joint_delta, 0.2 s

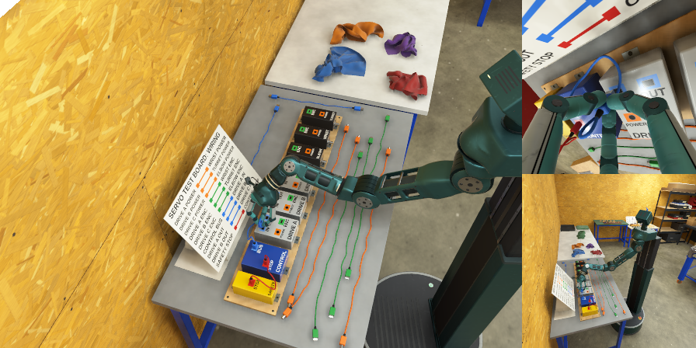R joints 21 43 59 43 -65 144, 672 -93 113, 16 32 -93, -94 -23 -24, 6, tips 0 -13 151, 5 3 148, -13 8 151. Torso joints 706. Base. Camera 558 840 1556, 7 -62 -78, -100 -5 -5

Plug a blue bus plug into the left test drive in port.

R500499490504509492505t500521488i482489485m527484480 B500500500
